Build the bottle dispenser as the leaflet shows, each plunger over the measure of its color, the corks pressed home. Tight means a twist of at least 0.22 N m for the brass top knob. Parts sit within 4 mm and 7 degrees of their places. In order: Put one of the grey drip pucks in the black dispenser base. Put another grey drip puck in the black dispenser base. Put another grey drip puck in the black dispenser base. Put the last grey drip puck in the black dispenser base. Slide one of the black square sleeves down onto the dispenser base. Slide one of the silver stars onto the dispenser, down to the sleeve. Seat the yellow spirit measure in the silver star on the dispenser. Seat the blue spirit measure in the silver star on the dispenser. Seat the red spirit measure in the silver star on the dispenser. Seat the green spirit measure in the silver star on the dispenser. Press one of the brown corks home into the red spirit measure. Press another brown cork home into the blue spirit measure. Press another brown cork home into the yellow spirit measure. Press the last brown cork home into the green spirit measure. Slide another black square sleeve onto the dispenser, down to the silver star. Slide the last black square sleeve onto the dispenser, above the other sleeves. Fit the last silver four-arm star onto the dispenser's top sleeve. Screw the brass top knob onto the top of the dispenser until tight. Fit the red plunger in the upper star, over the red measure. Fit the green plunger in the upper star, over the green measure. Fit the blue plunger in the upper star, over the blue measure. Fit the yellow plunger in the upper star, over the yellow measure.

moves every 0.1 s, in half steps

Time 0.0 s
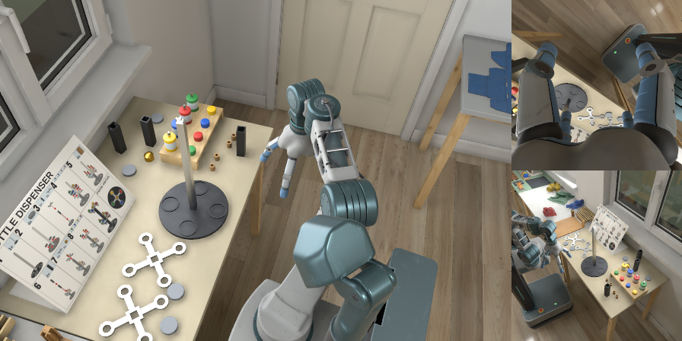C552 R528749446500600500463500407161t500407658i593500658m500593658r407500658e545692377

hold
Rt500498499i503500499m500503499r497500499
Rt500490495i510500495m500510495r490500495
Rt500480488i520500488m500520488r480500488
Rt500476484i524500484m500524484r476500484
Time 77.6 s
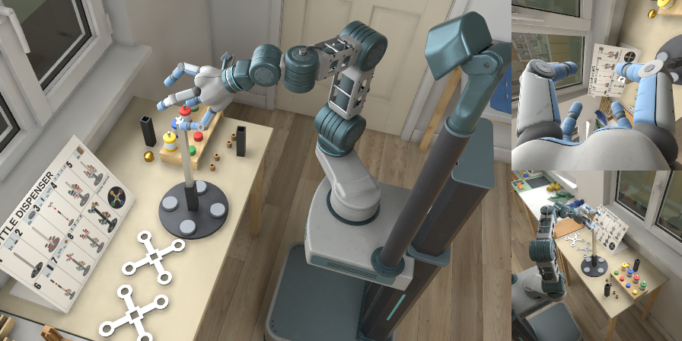C552 R451701457419557512533562429094t500443657i556500657m500556657r444500657e562675481

R475470461502496491500t500488500i513500500m500513500r487500500
R477482452505498491500t500496500i505500500m500505500r495500500
R482496443506496489500t500486500i515500500m500515500r485500500
R484508435505496488500t500496500i505500500m500505500r495500500
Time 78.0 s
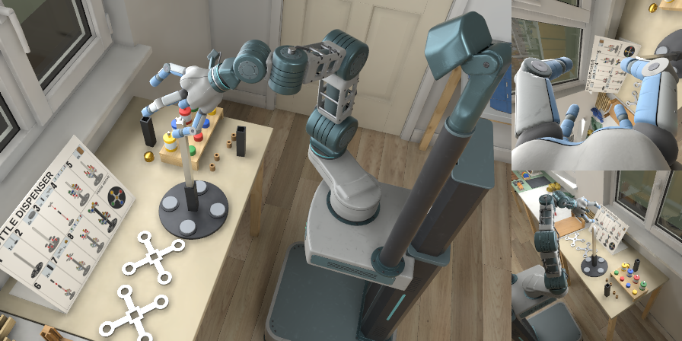C552 R446697449422562511539561431112t500434657i565500657m500565657r435500657e549675472

R486522432504496485500t500485500i515500500m500515500r485500500
R487536425506494484500t500496500i505500500m500505500r495500500
R487552422507492479500t500485500i516500500m500516500r484500500
R490564421506490477500t500495500i506500500m500506500r494500500
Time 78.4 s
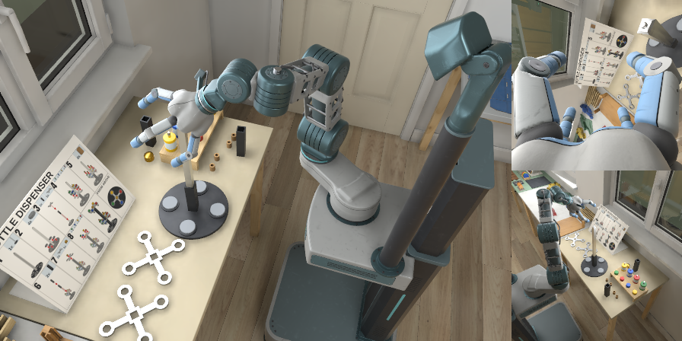C552 R444705432431572509551557436138t500421658i578500658m500578658r422500658e537677460

R490574424506490477500t500489501i515500500m500515500r485500500
R492580428506490477500t500495500i506500500m500506500r494500500
R492586434505488475500t500487497i513500497m500513497r487500497
R490590440505486475500t500493499i506500499m500506499r494500499e465530461
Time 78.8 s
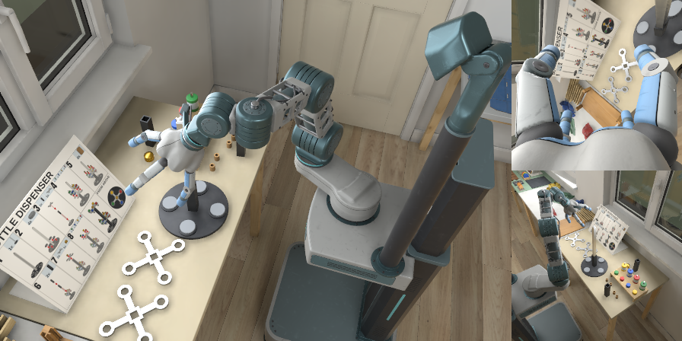C552 R442722416444583508565550443161t500410658i590500657m500591658r409500658e528680449

R492592447505488475500t500488495i512500495m500511495r489500495
R492594450502488476500t500498499i503500499m500503499r497500499
R488596451502486476500t500491494i510500494m500510494r490500494
R489598457501486477500t500496497i504500497m500505497r495500497
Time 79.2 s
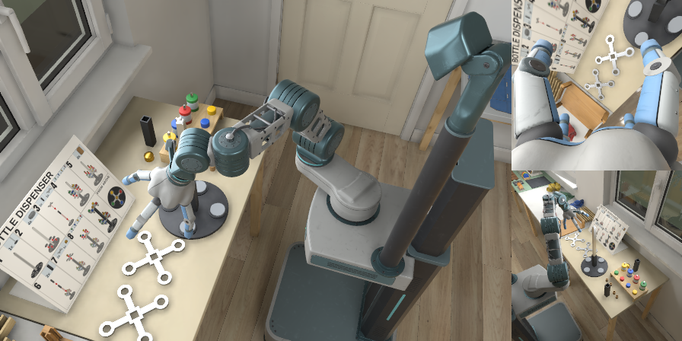C552 R440743405460591507578538451161t500401654i599500654m500599654r401500654e519687441

R489598457499486476500t500488492i512500492m500512492r488500492
R491600461499486476500t500492494i508500494
R488600461499486479500
R489600463498486480500
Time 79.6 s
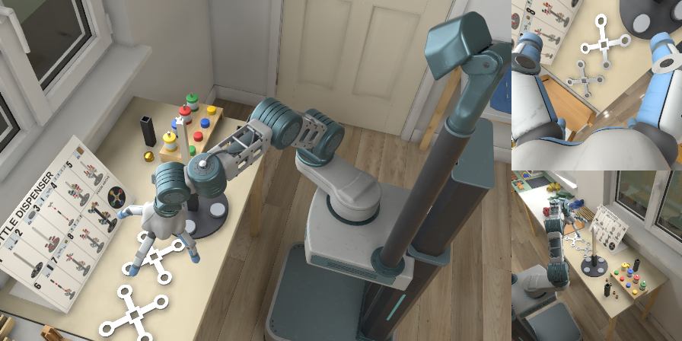C552 R438764396475597505588524459161t500390646i610500647m500610647r390500647e510697435

R489602463495488481500
R490604465495488481500m500500499
R488604467497488482500e452586483
R488602467496488483500
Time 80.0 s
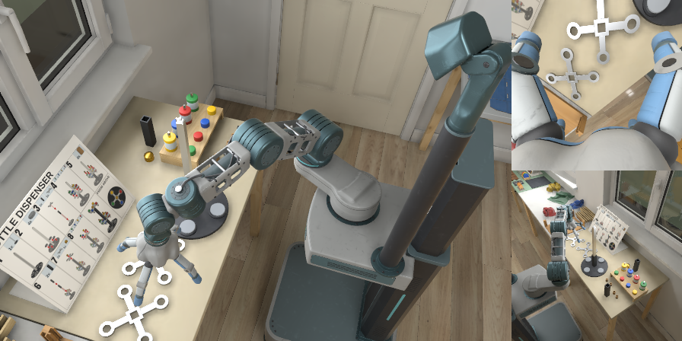C552 R437786388490599503594511467161t500389646i611500646m500611646r389500646e499711430

R490604468496490486500
R489602470496492486500
R490594471496494492500
R491580477495496496500e474552484
